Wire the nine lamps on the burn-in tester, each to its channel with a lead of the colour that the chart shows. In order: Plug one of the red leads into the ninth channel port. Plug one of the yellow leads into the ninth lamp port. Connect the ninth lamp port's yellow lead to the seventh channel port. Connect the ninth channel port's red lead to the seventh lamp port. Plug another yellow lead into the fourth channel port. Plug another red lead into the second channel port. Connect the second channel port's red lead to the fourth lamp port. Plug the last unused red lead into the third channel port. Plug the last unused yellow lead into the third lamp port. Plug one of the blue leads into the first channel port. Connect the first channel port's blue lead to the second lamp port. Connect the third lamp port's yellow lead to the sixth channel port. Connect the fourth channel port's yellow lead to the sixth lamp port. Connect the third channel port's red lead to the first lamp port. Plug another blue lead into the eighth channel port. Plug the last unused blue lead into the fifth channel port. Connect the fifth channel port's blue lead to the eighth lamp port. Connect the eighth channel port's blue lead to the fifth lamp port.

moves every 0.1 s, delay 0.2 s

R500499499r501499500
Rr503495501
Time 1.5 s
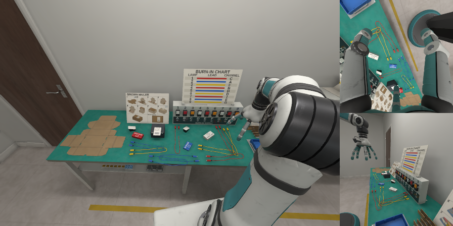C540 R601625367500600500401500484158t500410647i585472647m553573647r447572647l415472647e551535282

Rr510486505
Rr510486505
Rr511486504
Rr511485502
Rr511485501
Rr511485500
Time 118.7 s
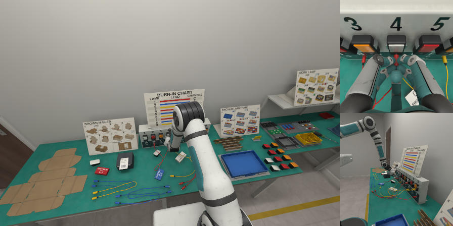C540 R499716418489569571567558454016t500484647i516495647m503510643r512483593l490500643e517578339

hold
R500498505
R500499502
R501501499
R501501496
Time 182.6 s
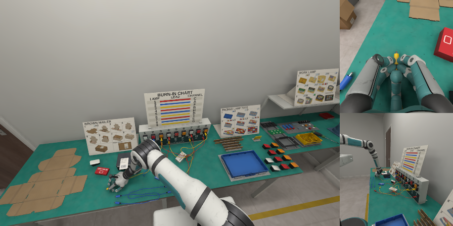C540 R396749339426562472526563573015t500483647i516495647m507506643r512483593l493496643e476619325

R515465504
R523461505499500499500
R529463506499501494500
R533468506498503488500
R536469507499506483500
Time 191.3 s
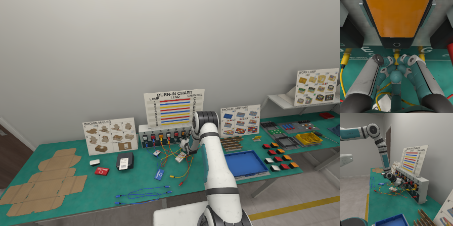C540 R530737428487567573567560457018t500483647i516495647m509511643r512483593l488496643e539598350

Rm502502502l496499503
Rm499500502l499500503
Rm498498502
Rm498499501l502501500
Rm499499501
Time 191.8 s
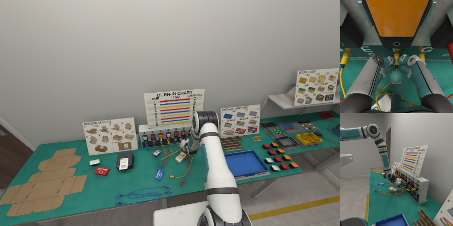C540 R530737428487567573567560457021t500483647i516495647m510514645r512483593l483494647e539598350

hold
hold
R502490490l501500500
R503481480500498500500
R504476472501492500500
R505476467501485501500
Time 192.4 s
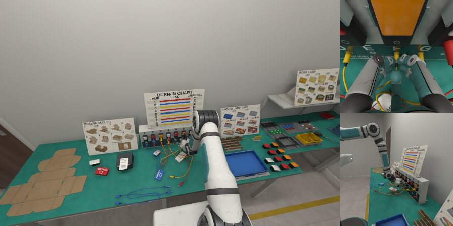C540 R531733423487567573568560458020t500483647i516495647m509513646r512483593l485495646e540593349

R504478461501479501500
R502481455501475502500
R499487451501473502500
R497493450501473502500
R496498450501473502500
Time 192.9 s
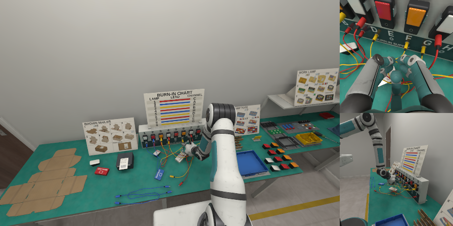C540 R530722399456565562578562491020t500483646i516495647m509513646r512483593l485495646e553582343

R495501450500472502500
R494503450500472502500
R494506451501472502500
R494512454501473501500
R495518457501475501500
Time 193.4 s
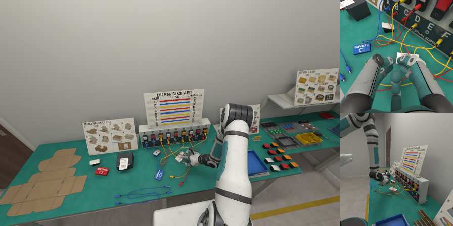C540 R526724372430562535571564530020t500483646i516495647m509513646r512483593l485495646e566583341

R495521461500481501500
R495521466500488501500
R496517473
R497512480
R499506489
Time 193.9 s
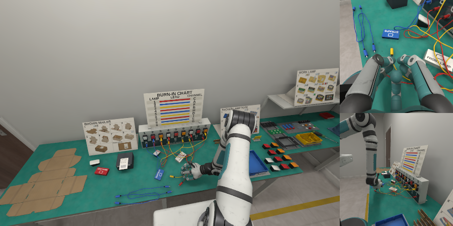C540 R524734354423561517561564546020t500483646i516495647m509513646r512483593l485495646e572593343

R500502495
hold
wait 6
R499500499
hold
hold
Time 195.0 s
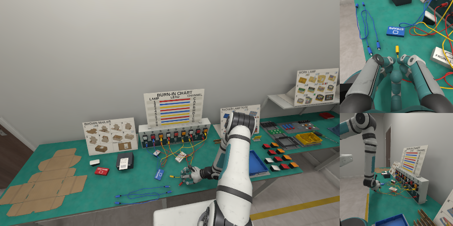C540 R523735353423561517561564546020t500483646i516495647m509513646r512483593l485495646e573595344

hold
R491503502500499500500
R481507505500498500500
R473510508500497500500
R471513508501497499500
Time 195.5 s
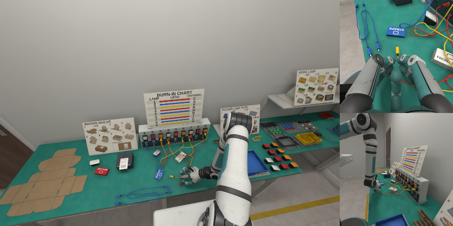C540 R519737354423561516561564547020t500483646i516495647m509513646r512483593l485495646e568597346

R477518506
R485522503
R492520501
R497514500
R500507499
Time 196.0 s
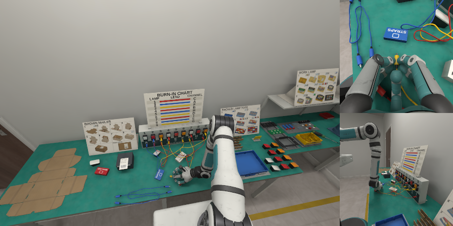C540 R509747357423562514560564549020t500483646i516495647m509513646r512483593l485495646e558607351

R500502499
Rm499504502l497503502
Rm497506502l495505502
Rm492497499l505507499
Rm488490491l513509491
Rm489491491l512508492
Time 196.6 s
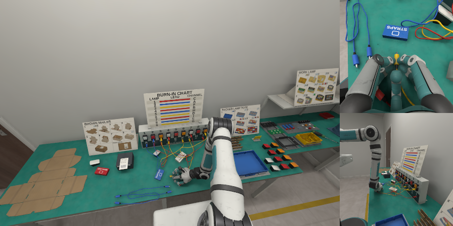C540 R508749357423562514560564549018t500483646i516495647m509511646r512483593l487494646e558608351

Rm493496495l505505496
Rm493497496
Rl503505497
hold
hold
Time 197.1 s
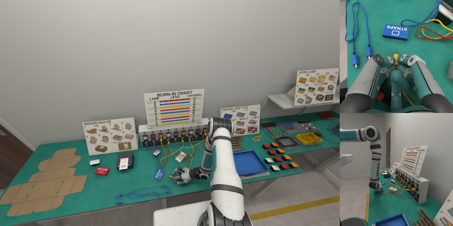C540 R508749357423562514560563549015t500483646i516495647m505508644r512483593l491497644e558608351

hold
hold
Rm492488490l514504490
hold
Rm492489491
Rm490491492l511507492
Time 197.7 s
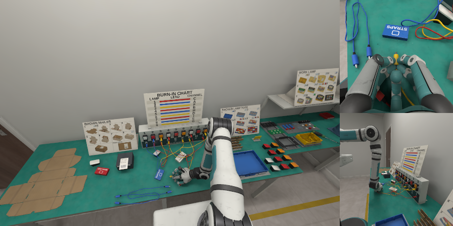C540 R508749357423562514560563549015t500483646i516495647m506506643r512483593l492496643e558609351

Rm490492492
hold
hold
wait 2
R502489499
R504478499500501500500
